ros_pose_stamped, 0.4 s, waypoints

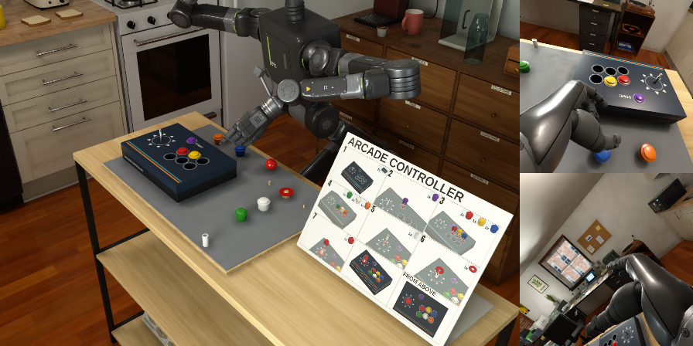R 394 -114 469, 34 94 -3, 93 -33 16, 96, tips 15 -12 123, 21 106 124, 4 106 125, -13 107 122, -28 104 102. L 430 292 96, 31 -65 -69, -85 -52 11, 34, tips 15 -13 125, 14 -81 126, 6 -43 74, -10 -40 66, -21 -40 59. Camera 1039 1645 909, -39 -75 -54, -89 46 0
right_pose: {position: {x: 0.3944, y: -0.1136, z: 0.4690}, orientation: {x: -0.552, y: -0.459, z: -0.599, w: 0.354}}
right_gripper: {position: 0.0960}
right_thumb: {thumb_x: 0.0149, thumb_y: -0.0120, thumb_z: 0.1231}
right_index: {index_x: 0.0211, index_y: 0.1056, index_z: 0.1242}
right_middle: {middle_x: 0.0040, middle_y: 0.1063, middle_z: 0.1253}
right_ring: {ring_x: -0.0125, ring_y: 0.1067, ring_z: 0.1216}
right_little: {little_x: -0.0281, little_y: 0.1044, little_z: 0.1022}
left_pose: {position: {x: 0.4300, y: 0.2917, z: 0.0962}, orientation: {x: 0.813, y: -0.430, z: 0.315, w: 0.234}}
left_gripper: {position: 0.0341}
left_thumb: {thumb_x: 0.0152, thumb_y: -0.0132, thumb_z: 0.1245}
left_index: {index_x: 0.0143, index_y: -0.0811, index_z: 0.1256}
left_middle: {middle_x: 0.0064, middle_y: -0.0435, middle_z: 0.0739}
left_ring: {ring_x: -0.0096, ring_y: -0.0402, ring_z: 0.0658}
left_little: {little_x: -0.0210, little_y: -0.0396, little_z: 0.0592}

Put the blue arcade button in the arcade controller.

right_pose: {position: {x: 0.3942, y: -0.1150, z: 0.4686}, orientation: {x: -0.553, y: -0.458, z: -0.599, w: 0.354}}
left_pose: {position: {x: 0.3701, y: 0.2923, z: 0.0761}, orientation: {x: 0.734, y: -0.560, z: 0.302, w: 0.237}}
left_gripper: {position: 0.0344}
left_thumb: {thumb_x: 0.0152, thumb_y: -0.0128, thumb_z: 0.1245}
left_index: {index_x: 0.0149, index_y: -0.0805, index_z: 0.1254}
left_middle: {middle_x: 0.0064, middle_y: -0.0436, middle_z: 0.0729}
left_ring: {ring_x: -0.0097, ring_y: -0.0401, ring_z: 0.0657}
left_little: {little_x: -0.0218, little_y: -0.0396, little_z: 0.0594}
